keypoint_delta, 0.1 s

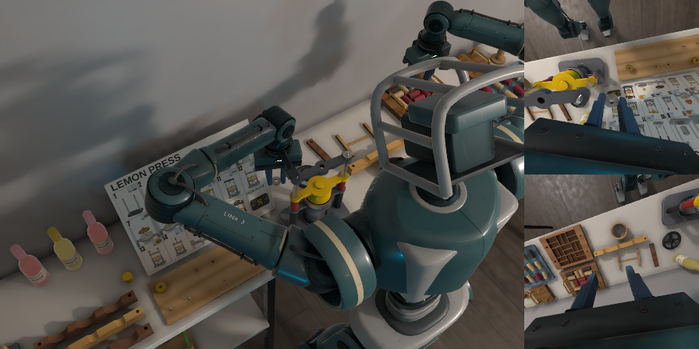R 417 990 1023, 0 100 0, -89 0 -46, 50. L 25 1041 734, 0 100 0, -99 0 -14, 23. Base. Camera 1321, -1 81 58, 100 1 0

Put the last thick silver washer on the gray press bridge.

R500500500500499500500499500 L535473513513500502491500498 B500500500
